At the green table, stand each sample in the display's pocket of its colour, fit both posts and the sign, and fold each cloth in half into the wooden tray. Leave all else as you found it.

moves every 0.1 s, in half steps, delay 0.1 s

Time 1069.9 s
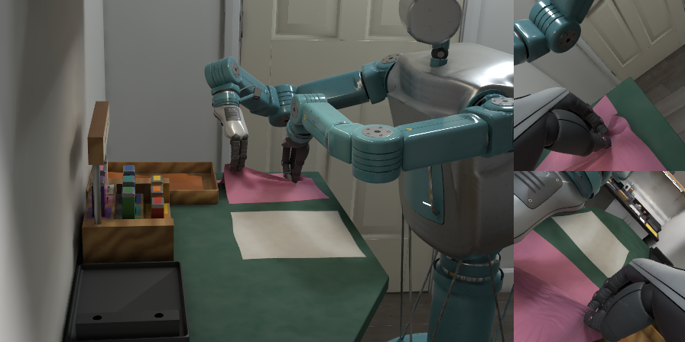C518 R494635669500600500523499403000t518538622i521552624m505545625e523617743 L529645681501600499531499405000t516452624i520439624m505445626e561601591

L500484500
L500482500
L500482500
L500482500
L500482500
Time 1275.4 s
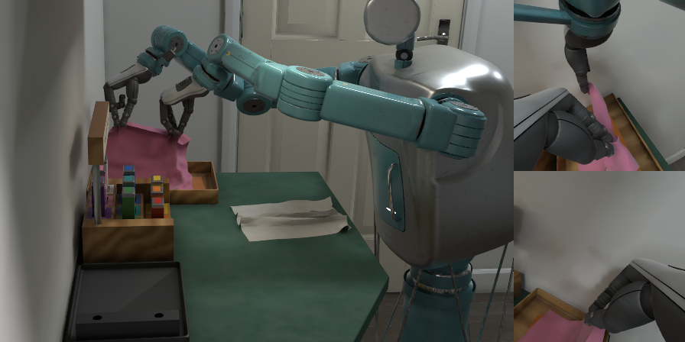C518 R427613673500593462401495488000t515540625i516553626m506545563e503606730 L459617677495597524598500520000t514462625i520451625m505453626e527578609

R499514508 L499514506500502500500
R499514508501498498500 L499514506
R499516508 L499514506
R499516508 L499514508
R499514508 L499514506
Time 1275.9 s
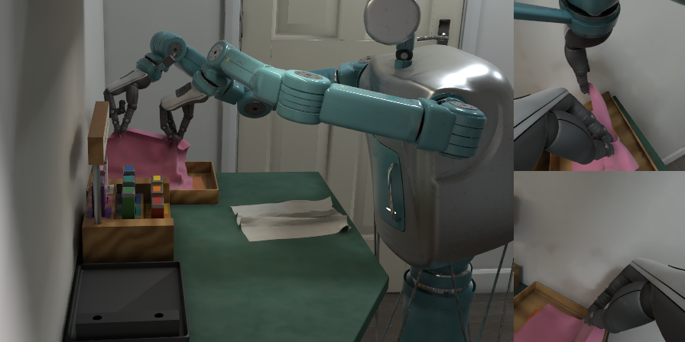C518 R426617675501593463401496487000t515540625i516553626m506545563e503608731 L458621679495597524598500519000t514462625i520451625m505453626e527580610

R498514506 L499514506
R498514506 L499514506
R499514506 L500512504
R500514504 L500512504
R499514502 L499512502
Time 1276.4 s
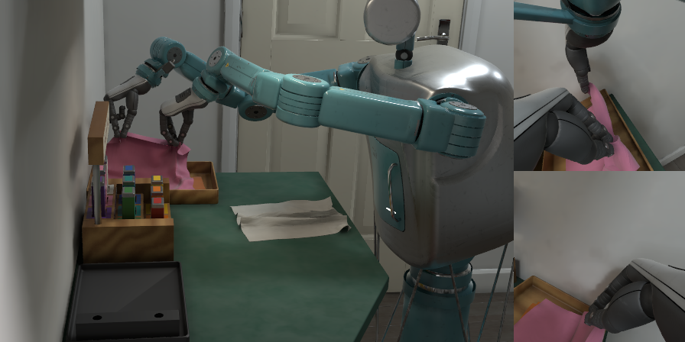C518 R426620677501593463401496487000t515540625i516553626m506545563e504611733 L458624680495597524598500519000t514462625i520451625m505453626e526582612

R499512502 L499512502500502500500
R499510502 L500510500
R500510500499500497500 L500510500
R501510498 L501508498
R500510496 L499508497
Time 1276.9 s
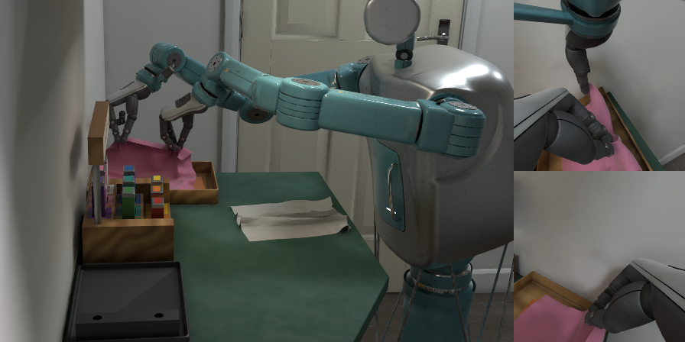C518 R426624677502593462401497487000t515540625i516553626m506545563e504612733 L458627680495597524598500518000t514462625i520451625m505453626e526584612

R500508496 L500506496
R501506494 L501506494
R501504492 L503504493
R502504490 L501502492
R503502488 L502500490
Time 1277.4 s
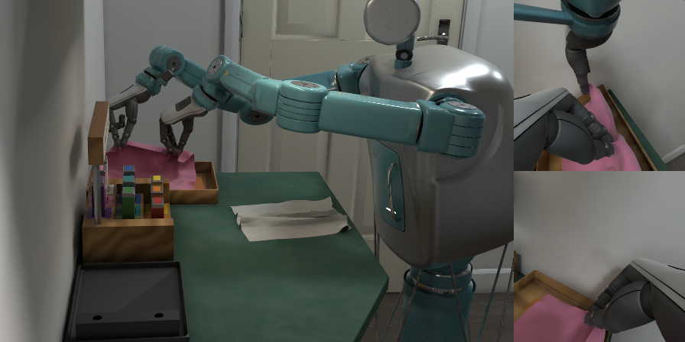C518 R426625675502593462401497487000t515540625i516553626m506545563e504613733 L458628679495597524598500518000t514462625i520451625m505453626e526584610

R502500486 L501498487500502500500
R503498484 L502498486e501490483
R503498484 L504498485
R503498484 L503496484498500499500
R502498481 L503496484
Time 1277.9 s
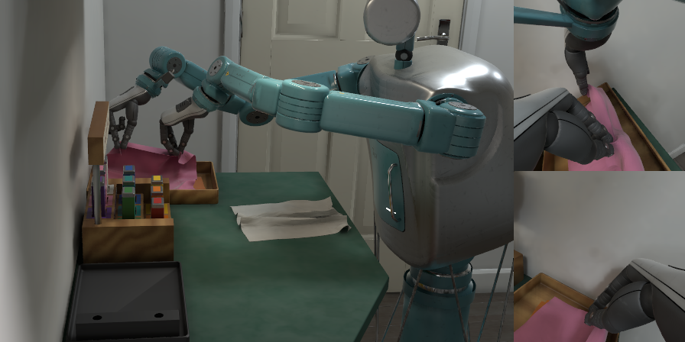C518 R427625671502593462401497487000t515540625i516553626m506545563e504613730 L459628675495597524598501518000t514462625i520451625m505453626e526583606

R502498479 L503496484498500499500
R502498479501500498500 L502498481498500499500
R502500481 L501500483
R502502481 L503502484498500499500
R503506484 L503504484
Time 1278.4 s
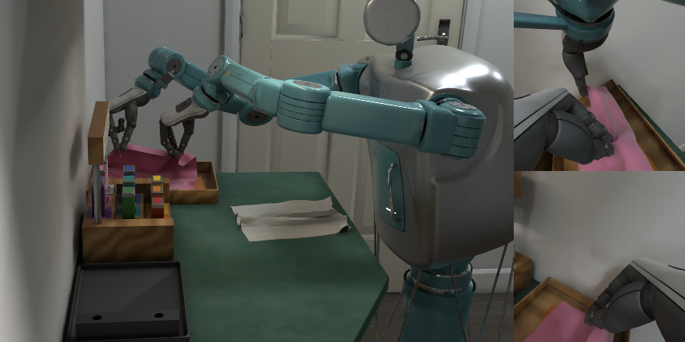C518 R428625666503593463401498487000t515540625i516553626m506545563e504612727 L459627671496597523598500517000t514462625i520451625m505453626e526583602

R503508484 L502506486498502499500
R501508483500498500500 L500506485498502499500
R501508483 L500508485498500499500
R501510483 L502508486498500499500
R501512483 L501510487
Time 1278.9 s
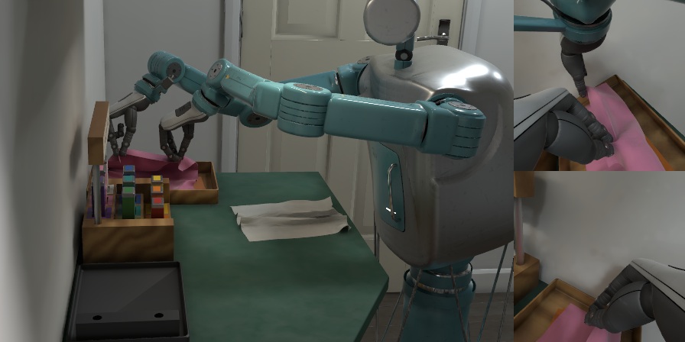C518 R428627661503593463401498486000t515540625i516553626m506545563e504612724 L460629667496598521599500517000t514462625i520451625m505453626e526583599

R500512485 L499510487497500501500
R500510485 L500510485
R502512486 L501510487498500499500
R502512486 L501510487
R501512487501500498500 L501510487498500499500
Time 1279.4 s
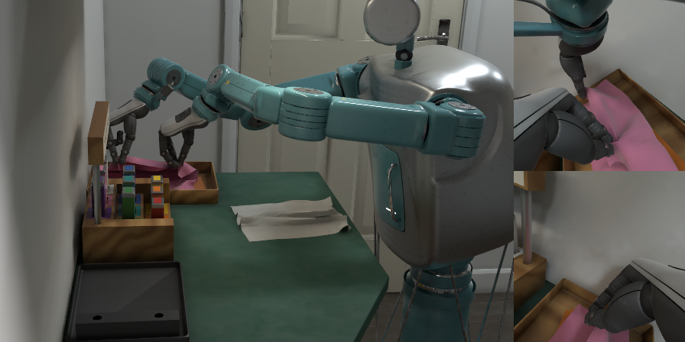C518 R428630657504593463401498486000t515540625i516553626m506545563e504613721 L460632663496598519599500517000t514462625i520451625m505453626e527584596

R499512487 L501510487496502498500
R499512487 L500512489
R501512487 L500512489498500499500
R501514487 L502512490
R500514489 L502510490497500501500
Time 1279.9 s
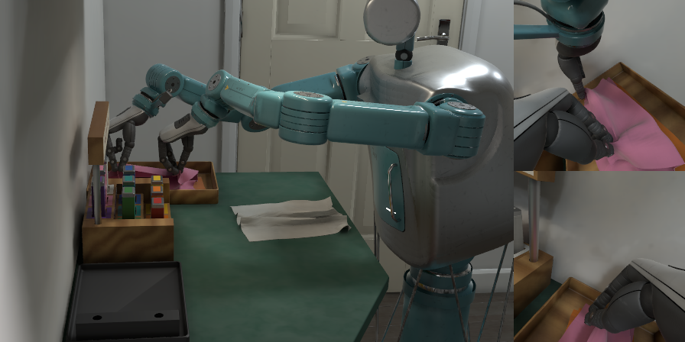C518 R428633654504593463401499486000t515540625i516553626m506545563e504614718 L460635660497598518599500516000t514462625i520451625m505453626e527586594

R500512489 L499510491
R501512492 L499510491498500499500
R501512492 L499510491
R501512492 L501510494498502499500
R501512492498500499500 L501510494
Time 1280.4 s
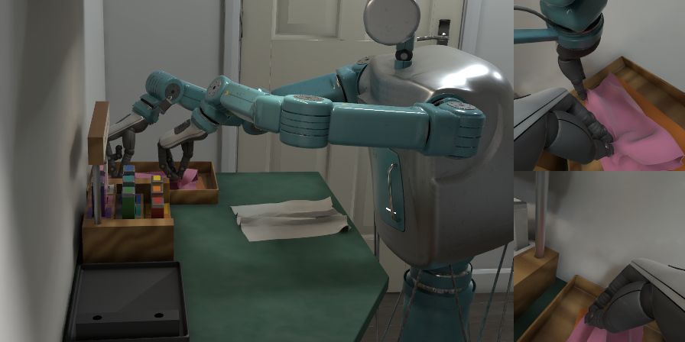C518 R429637651504593463401499486000t515540625i516553626m506545563e505615716 L460637657497599516599500516000t514462625i520451625m505453626e527587592

R501512494 L500510496497500501500e501496498
R500512496e497498501 L500510496
R500510496 L501508498498500499500
R499506497500500500500 L501504498
hold
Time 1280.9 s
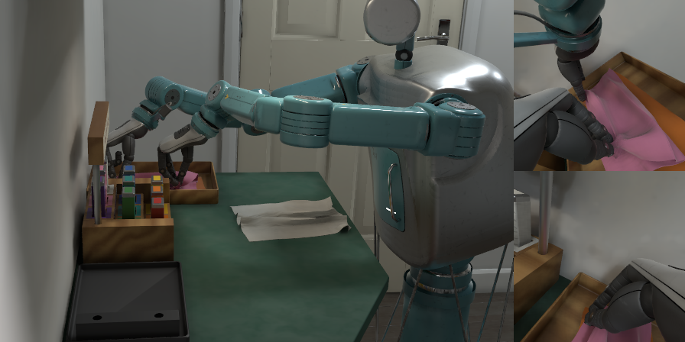C518 R429640650505593462401499486000t515540625i516553626m506545563e505616716 L460640656497599514599500515000t514462625i520451625m505453626e527587592

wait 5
L501502498498500499500
R500502500497500501500 L499504497
R498502499495500502500 L499504497496500500500
R499502497495502502500 L497506497494500499500
R499502497495502502500 L497506497494500499500
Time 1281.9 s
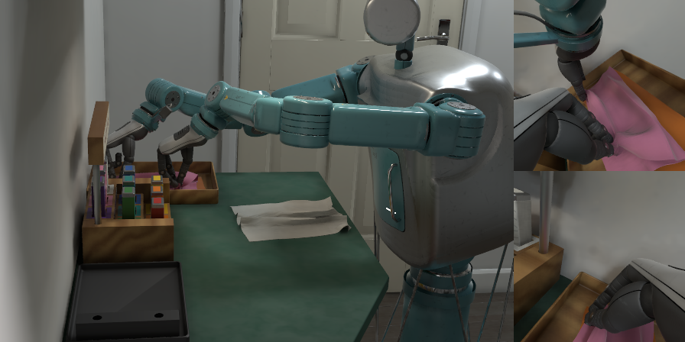C518 R429640650504592461401499486000t515540625i516553626m506545563e506617716 L460641656498599512599500515000t514462625i520451625m505453626e527587592

R499504497495502502500 L498506495496500500500
R499506497493502501500 L498508495496500500500
R499504497492502503500 L498508495494500499500
R499504497 L497506497494500499500
R499504497495500502500 L497504497494500499500
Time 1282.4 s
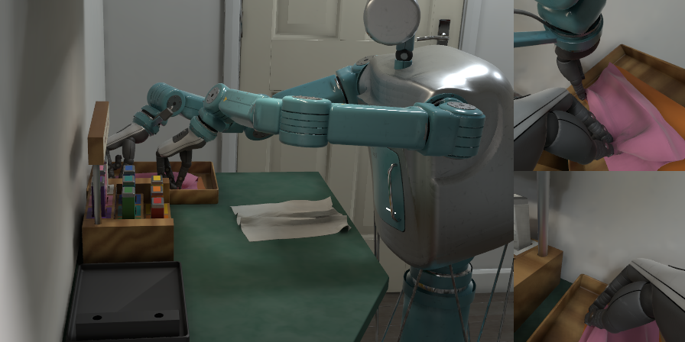C518 R428641649501590456401496488000t515540625i516553626m506545563e506619717 L460643654498600507599501515000t514462625i520451625m505453626e527587594

R499502497495500502500 L497504497
R498502499 L499504497498500499500
R499502497497502501500 L501504498498500499500
R501502498
R500500500500500500500
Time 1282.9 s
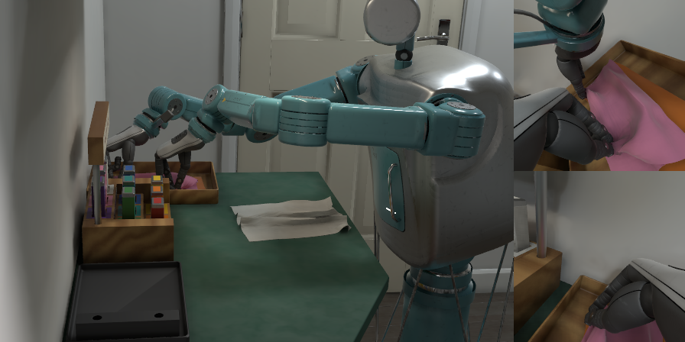C518 R428642648500588453401494489000t515540625i516553626m506545563e507621718 L459644653499600504599501515000t514462625i520451625m505453626e527587595

hold
hold
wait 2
L500502500
L500504500
hold
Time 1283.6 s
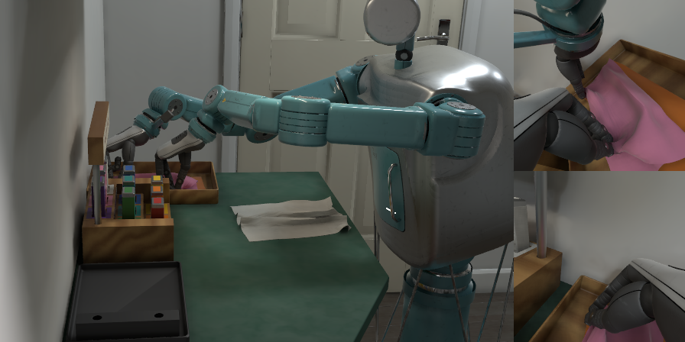C518 R428642648500588453401494489000t515540625i516553626m506545563e507621718 L459644653499600504599501515000t514462625i520451625m505453626e526588595

L500504500
hold
hold
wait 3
L500502500500502500500t503481492i499512495m500504497
L503502499498504499500t502496497i501494501m499491500
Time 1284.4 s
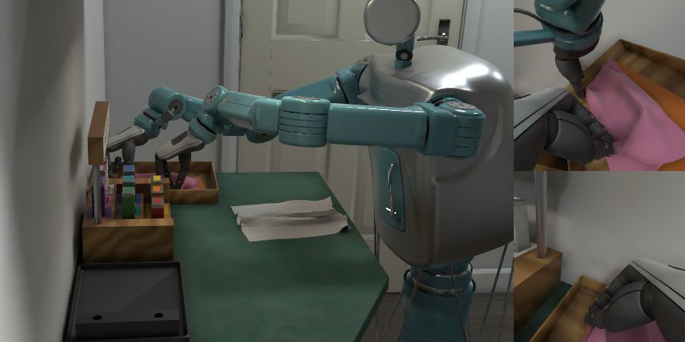C518 R428642648500588453401494489000t515540625i516553626m506545563e507621718 L459644653499600504599501515000t514462625i520451625m505453626e526588595

L506502501498504499500t501513499i501480501m499480501
L506502501500504500500t501520500i501475500m499470502
L506500501500504500500t501521501i500477499m500479500
L507500499t500511500i500482497m500487498
L507500499500504500500i500495499m500494498
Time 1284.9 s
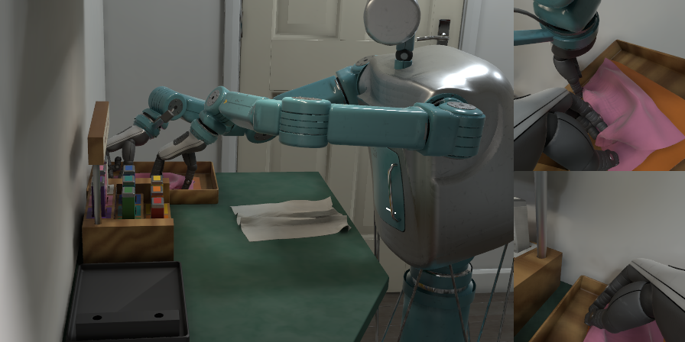C518 R428642648500588453401494489000t515540625i516553626m506545563e507621718 L461644653499600503599501512035t515478625i521428626m504427626e527588594

L504500500i500501501m500498500
L504500500500504500500m500501500
L506500501
L506500501500504500500i500501500m500502500
L506502501
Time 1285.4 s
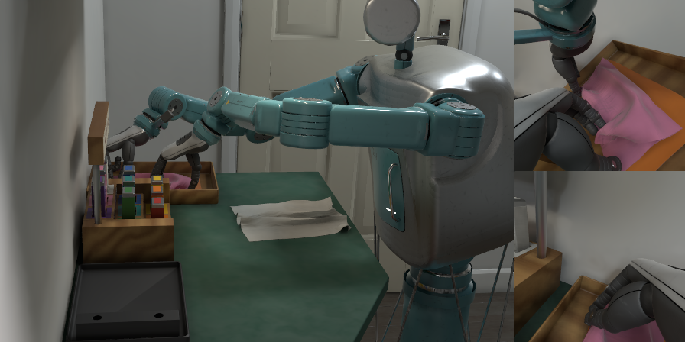C518 R428642648500588453401494489000t515540625i516553626m506545563e507621718 L462644653499600503600501509043t515482624i521424626m504424625e527588592

L506504501500504500500
L506504501
L507504499501504498500
L507504499501504498500
L506504501
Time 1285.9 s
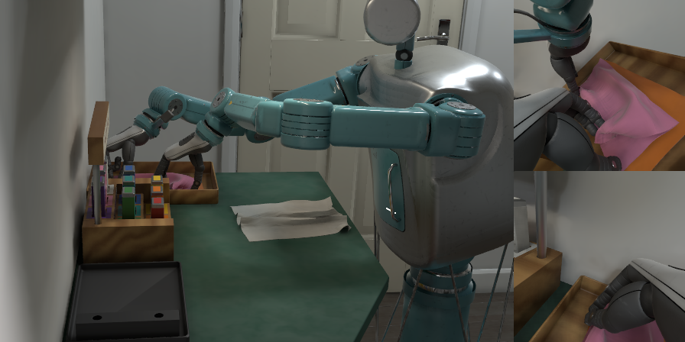C518 R428642648500588453401494489000t515540625i516553626m506545563e507621718 L464645653499600503600501505042t515482624i521424626m504425625e527588590

hold
Li500502499
hold
Li500502500
hold
Lm500500501
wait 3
L502502501499500502500
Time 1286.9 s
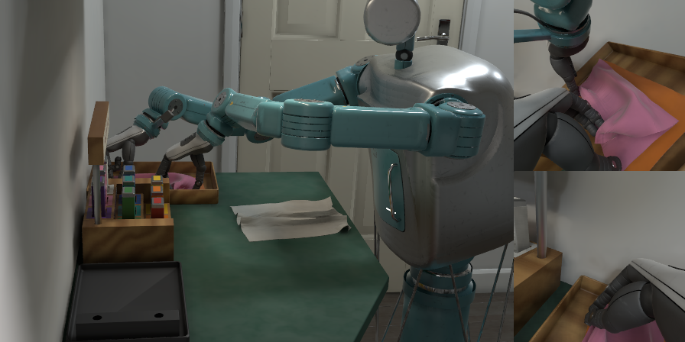C518 R428642648500588453401494489000t515540625i516553626m506545563e507621718 L465645653499600503600501504042t515482624i521425625m504425626e528588590

L502502501499500506500
L502500501501500509500
L502500501501500509500
L503500499499500508500i500499500
L503502499499500508500m500500499
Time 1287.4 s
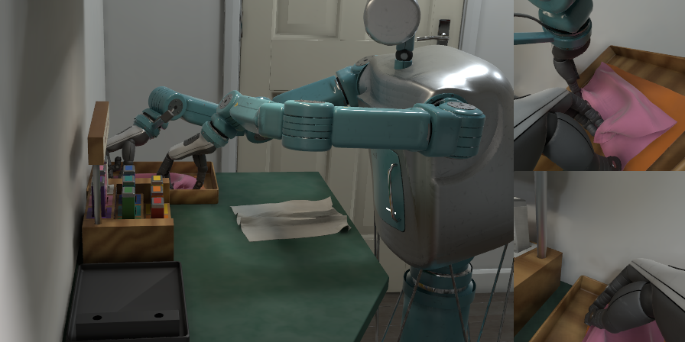C518 R428642648500588453401494489000t515540625i516553626m506545563e507621718 L465644653493600503600507504042t515482624i521426625m504425626e528588589

hold
L502502501
L502502501499500502500
L504502500t501501501
L506502501501500503500
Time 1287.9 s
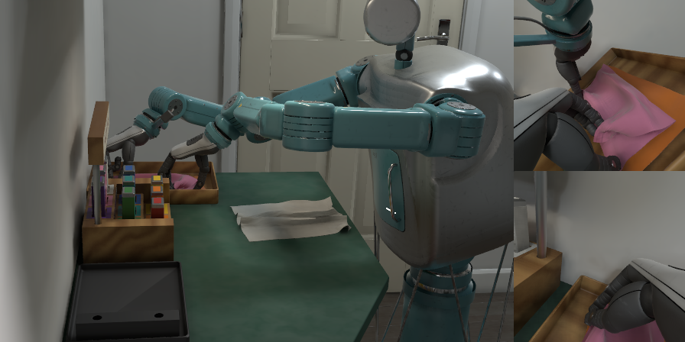C518 R428642648500588453401494489000t515540625i516553626m506545563e507621718 L465644653489599503599511504041t515481624i521425625m504425625e528588588

L508502501501500503500
L510502502
L511502500499500502500t500503500
L509502499t500504500
L506502501499500502500
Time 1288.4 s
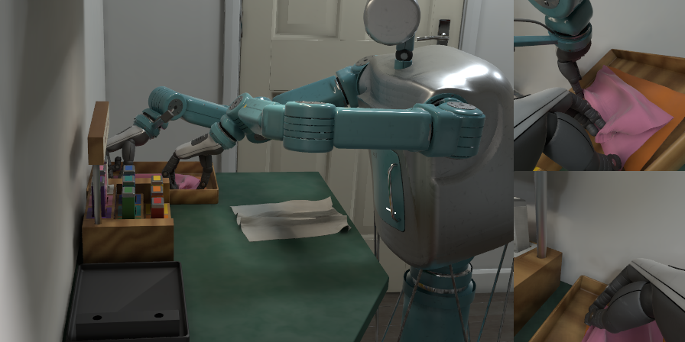C518 R428642648500588453401494489000t515540625i516553626m506545563e507621718 L468644654487599503599513504040t516480625i521424625m504425625e528588587

L506502501499500502500t500504500
hold
hold
hold
hold
L502498501500500504500
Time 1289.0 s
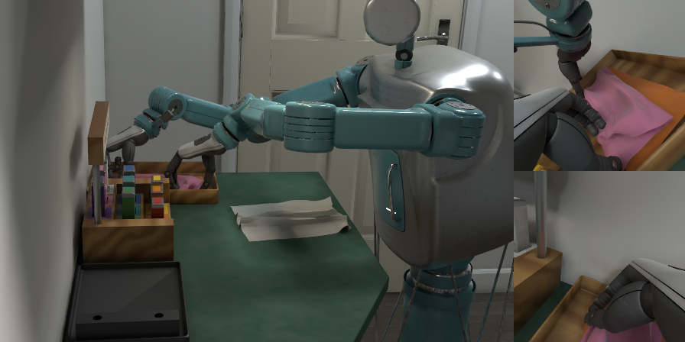C518 R428642648500588453401494489000t515540625i516553626m506545563e507621718 L468644654486599503599513504042t516482624i521424625m504425625e528588586

L504494500501500509500t499502500
L503492499502500510500
L498492499501500509500t500499500
L496492500501502509500t500498500
L493492501501502509500
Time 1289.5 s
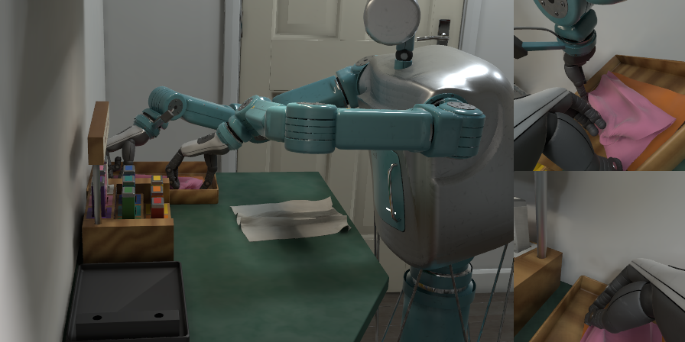C518 R428642648500588453401494489000t515540625i516553626m506545563e507621718 L468642653479598503598520504044t515483624i521424625m504425625e529588585

L491494501501502507500
L489496500501502507500
L487496499501502509500
L487496501501500509500
L484498502
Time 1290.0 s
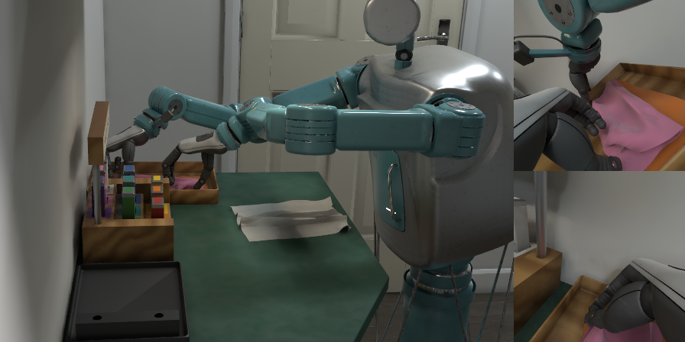C518 R428642648500588453401494489000t515540625i516553626m506545563e507621718 L465641654472596505596528502043t515482624i521424625m504425625e529588584

L484500502501502503500
L487500501502504501500
L487502499
L487502501
L488504502500502500500
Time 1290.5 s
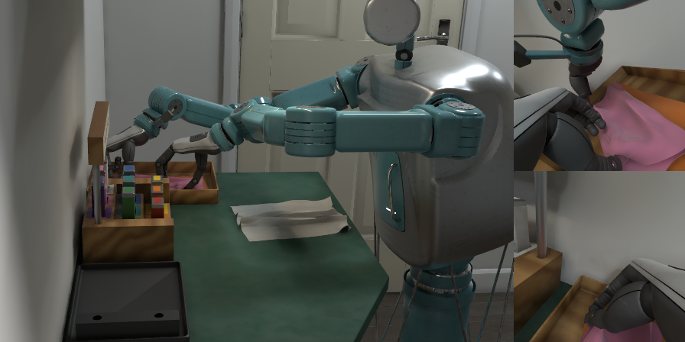C518 R428642648500588453401494489000t515540625i516553626m506545563e507621718 L462641654471595506596529501042t515482624i521424625m504425625e529590584

L491504501502502501500
L493504501502502501500
L496504500
L499506502500502500500
hold
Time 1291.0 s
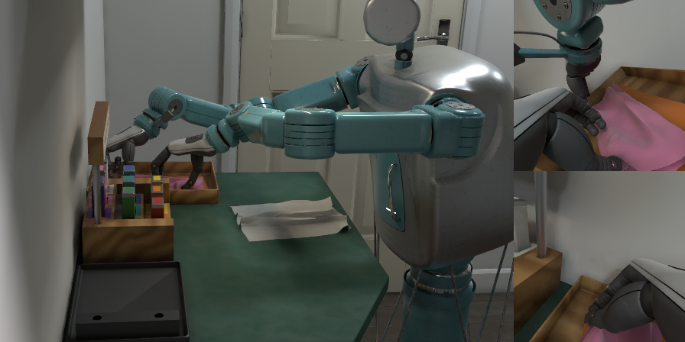C518 R428642648500588453401494489000t515540625i516553626m506545563e507621718 L460642654470595507596530500042t515482624i521424625m504425625e529591585

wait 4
L500502500
hold
L500504500
hold
L500502500
hold
hold
hold
L498502499502504496500
L497504501501508492500
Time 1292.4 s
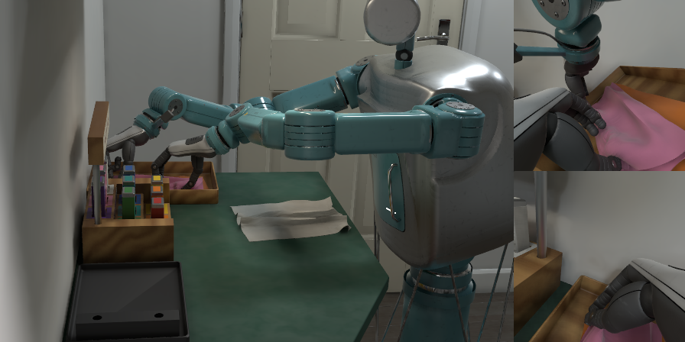C518 R428642648500588453401494489000t515540625i516553626m506545563e507621718 L460642654471595507596529499042t515481624i521424625m504425625e529591585

L496504500503510488500
L497504501501512487500
L497502501501512487500
L497502503501512487500
L497502503501510487500t500502500
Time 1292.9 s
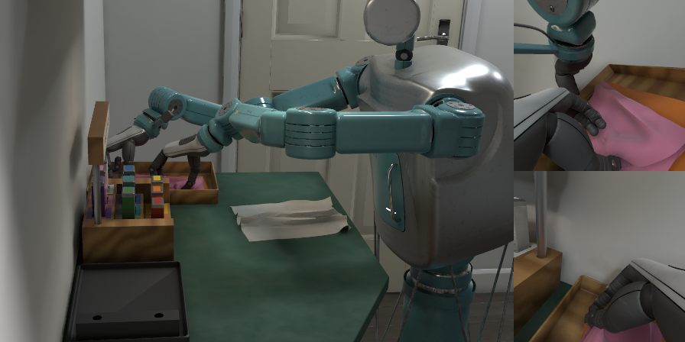C518 R428642648500588453401494489000t515540625i516553626m506545563e507621718 L460643655483598511598518490041t515481624i521424625m504425625e529590584

L497502503501510487500
L497502503501512487500
L497502503501512487500t500501501
L498504504499512487500
L498504504499512487500
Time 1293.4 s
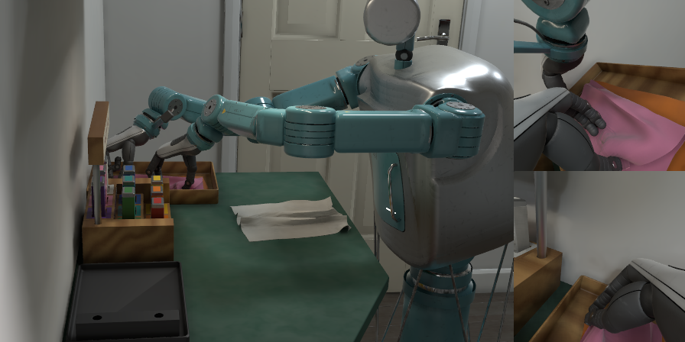C518 R428642648500588453401494489000t515540625i516553626m506545563e507621718 L459644656496599513598506480043t515482625i521424625m504425625e529590585

L499502502499510491500
L500502500500504496500
hold
L500502500t499500499
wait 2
Lm500500501
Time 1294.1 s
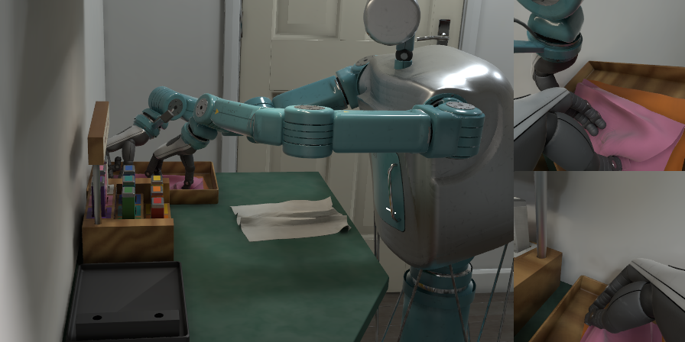C518 R428642648500588453401494489000t515540625i516553626m506545563e507621718 L459644656502599512597501475043t515482624i521424625m504425625e528590587

Lt501500500
hold
Lt500506500i500494500m500493500
L504502500t500511500i500488500m500485500
L507502499t500514500i500486500m500480499
L506502496m500482499
L506502496m500488499
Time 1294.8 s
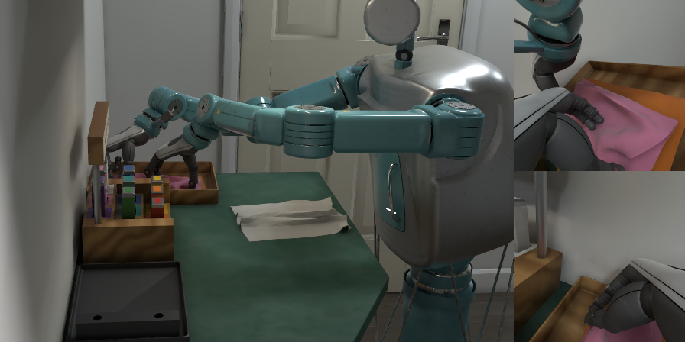C518 R428642648500588453401494489000t515540625i516553626m506545563e507621718 L460644656502599512597501475068t515494624i521412626m504409625e528590586

L505502498
L505502498m500498500
L507502499m500501501
L507502499m500503501
L507502499t500495500i500502500m500502501
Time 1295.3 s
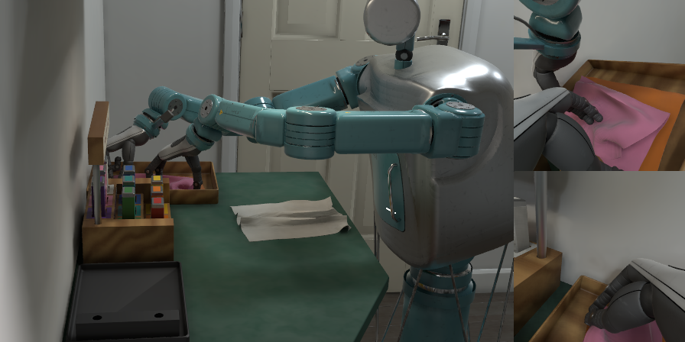C518 R428642648500588453401494489000t515540625i516553626m506545563e507621718 L462645655502599512597501475077t515497624i521410625m504401625e529590585

L505502498t500489500i500506500m500505500
Lt501484500i500509500m500507500
L502504501i500508500m500508500
Lt500493500i500506500m500507501
Li500504500m500507501
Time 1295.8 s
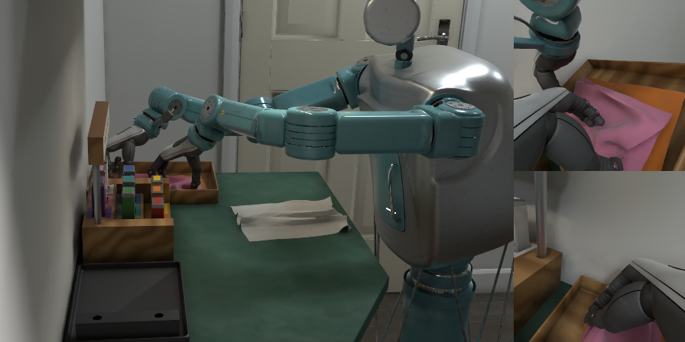C518 R428642648500588453401494489000t515540625i516553626m506545563e507621718 L463645655502599512597501475054t516482624i521419625m504407625e529590584

Lt499500500
Lm500506500
hold
Lt500501500
hold
hold
Lt500501500
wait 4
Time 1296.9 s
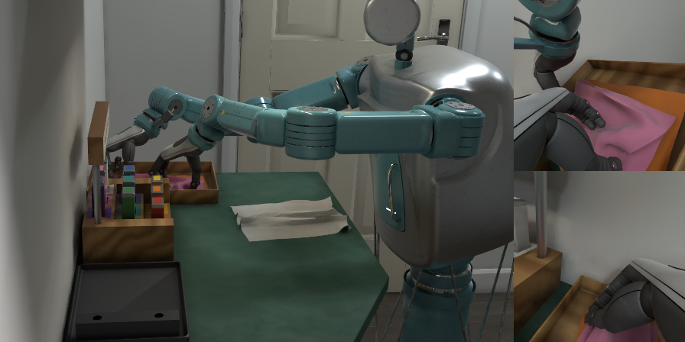C518 R428642648500588453401494489000t515540625i516553626m506545563e507621718 L463644655502599512597501475051t515483624i521422625m504413625e529590584

Lt500501500
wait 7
Lt498514500
hold
Lt498512500
Lt499508500
Lt499506500
hold
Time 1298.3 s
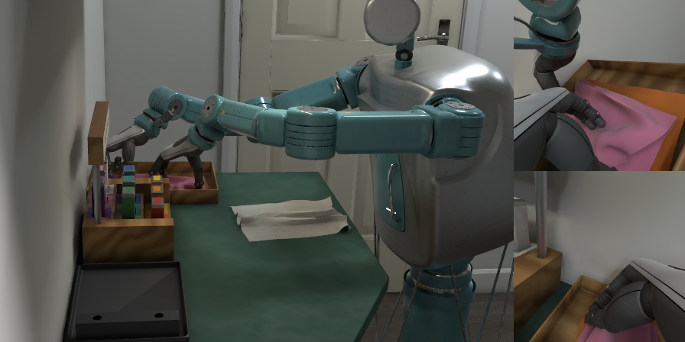C518 R428642648500588453401494489000t515540625i516553626m506545563e507621718 L463644655502599512597501475067t513499625i521422625m504413625e529590584

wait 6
R500502500499500502500
R498502499497500503500
R497504501494502504500
R495504502494502504500
R495504502493504506500
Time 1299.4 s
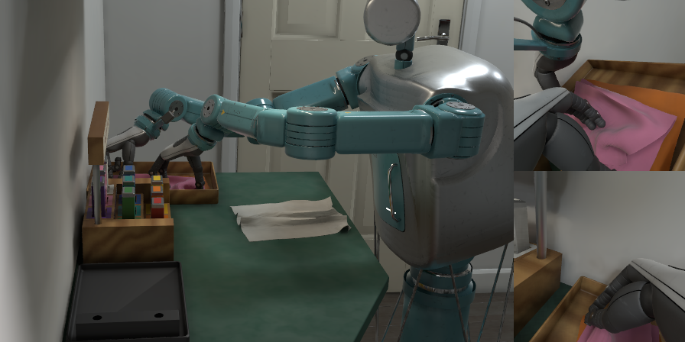C518 R428642648498587451401492490000t515540625i516553626m506545563e507622719 L463644655502599512597501475070t512502624i521422625m504413625e529590584

R496504500493504506500
R496506500491502505500
R495504502491502505500
R495504502493502506500
R496504500496502505500
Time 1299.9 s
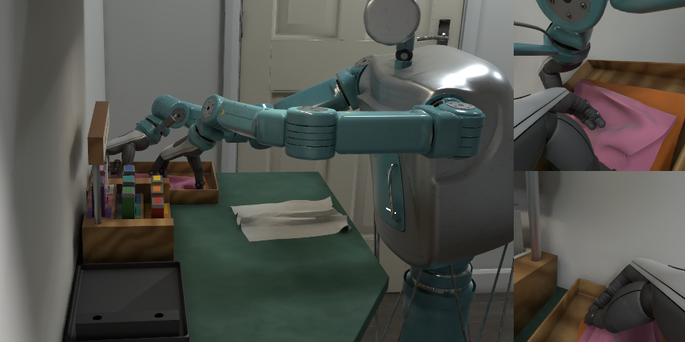C518 R426643648493583445401487493000t515540625i516553626m506545563e509626720 L463644655502599512597501475070t512502624i521422625m504413625e529590584

R496502498497502503500
R498502499
hold
hold
Rt500500499
Rt500497499
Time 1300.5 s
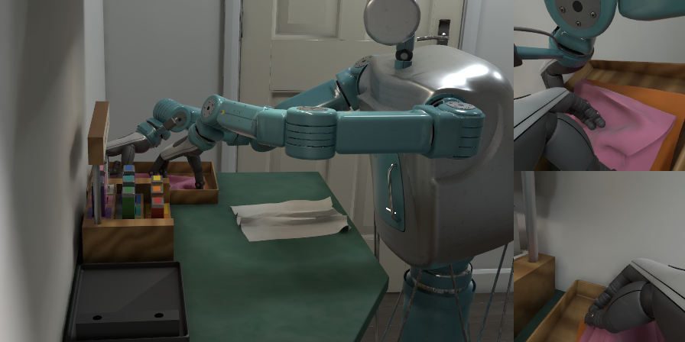C518 R425643648490581443401484495000t515540625i516553626m506545563e510627721 L463644655502599512597501475070t512502624i521422625m504413625e529590584

Rt500497499
Rt499495499
hold
hold
hold
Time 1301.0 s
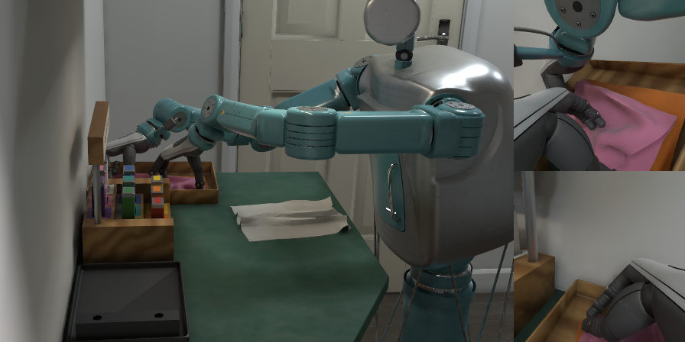C518 R425643648490582443401484495000t515530625i518544623m506545563e510627721 L463644655502599512597501475070t512502624i521422625m504413625e529590584

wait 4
R500498500
R500496500
R500494500
R500492500
R500488500
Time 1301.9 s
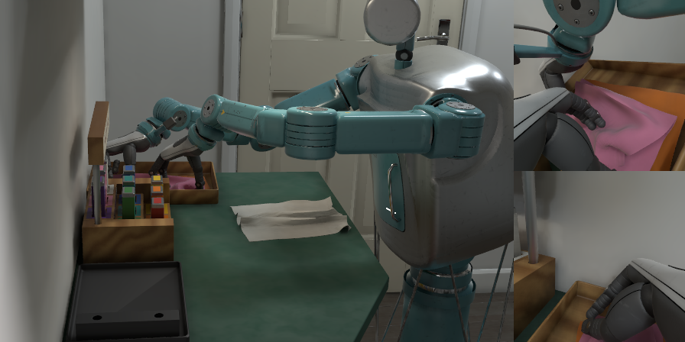C518 R425643648490582443401484494000t515529625i518543623m506545563e510627721 L463644655502599512597501475070t512502624i521422625m504413625e529590584

R500484500
R500482500
R500480500
R501480503502496501500
R504480506504490502500
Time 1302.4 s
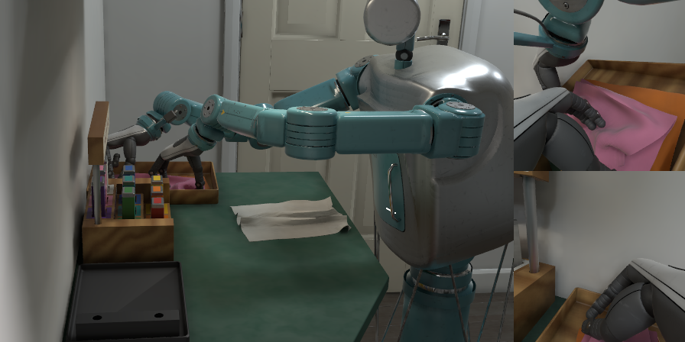C518 R426638648490582443401484495000t514529625i518543623m506545563e509626721 L463644655502599512597501475070t512502624i521422625m504413625e529590584

R504482511508484501500
R505482513512480503500
R508484517514476504500
R510484517515472504500
R512482518518468503500
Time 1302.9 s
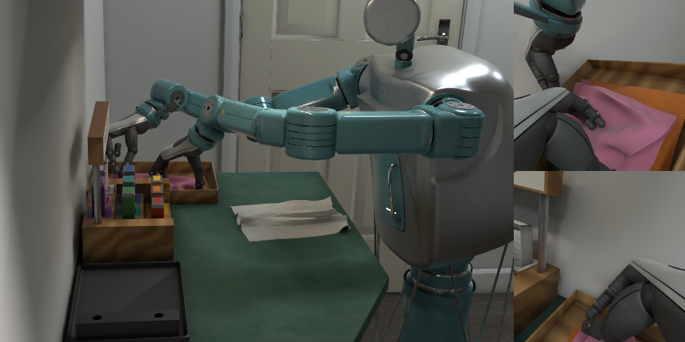C518 R427634651496586449404483478000t514529625i518543623m506545563e507621724 L463644655502599512597501475070t512502624i521422625m504413625e529590584

R513484521518466503500
R515484522518466503500
R513486521518466503500
R514486519517468505500
R512488518517470505500
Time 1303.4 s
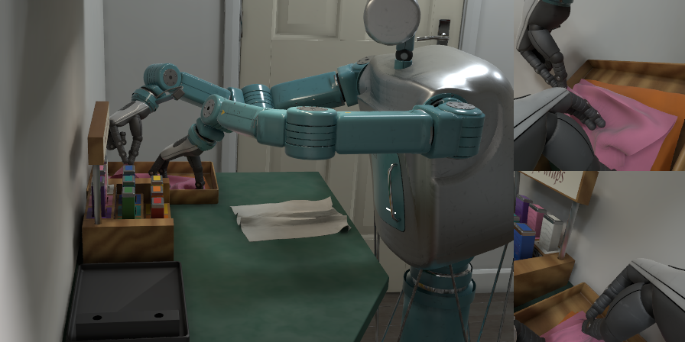C518 R431630657506593464416485448000t514530625i518542623m506545563e504614725 L463644655502599512597501475070t512502624i521422625m504413625e529590584

R510490517515472504500
R510492513512476503500
R507494509510484502500
R504498506506490501500
hold
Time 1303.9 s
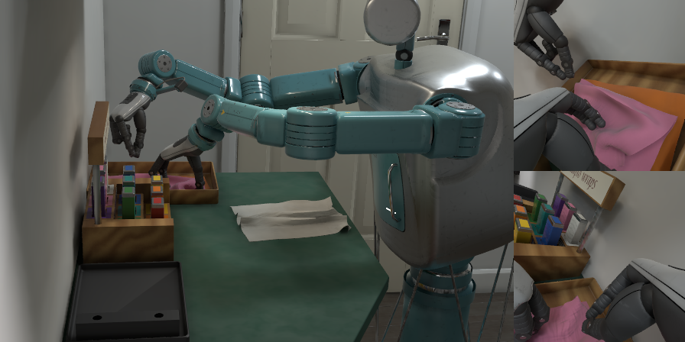C518 R434627662509597478431490429000t514530625i518542622m506545563e503608725 L463644655502599512597501475070t512502624i521422625m504413625e529590584

hold
L500500500500500500500
hold
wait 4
Re499494506
Re497486516
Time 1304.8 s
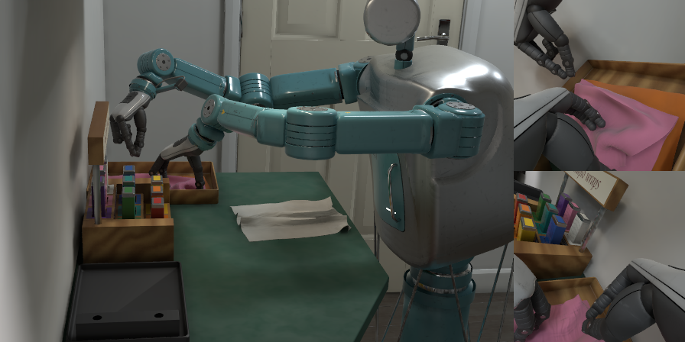C518 R434627662510597479432491427000t514530625i518542622m506545563e503607725 L463644655502599512597501475069t512502624i521422625m504414625e529590584

Re498478521
Re498476521
Re498476519
Re497478516
R502502496
